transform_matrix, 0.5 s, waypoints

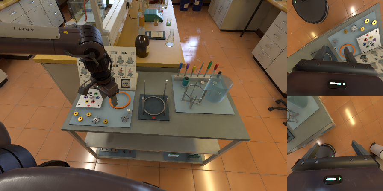R 438 -509 368, 20 3 -98, -22 -97 -8, 110. L 428 276 273, 0 0 -100, 36 93 0, 61. Base. Camera 128 21 751, 60 19 -78, 29 -96 0
right matrix: 0.954 -0.220 0.203 0.438 -0.231 -0.972 0.033 -0.509 0.190 -0.078 -0.979 0.368; gripper: 0.110
left matrix: -0.935 0.355 0.000 0.428 0.355 0.935 -0.001 0.276 0.000 -0.001 -1.000 0.273; gripper: 0.061
base: 0.000 0.000 0.000

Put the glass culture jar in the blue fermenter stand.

right matrix: 0.969 -0.142 0.203 0.413 -0.172 -0.975 0.138 -0.553 0.178 -0.169 -0.969 0.294
left matrix: -0.935 0.355 -0.001 0.428 0.355 0.935 -0.001 0.275 0.000 -0.002 -1.000 0.273
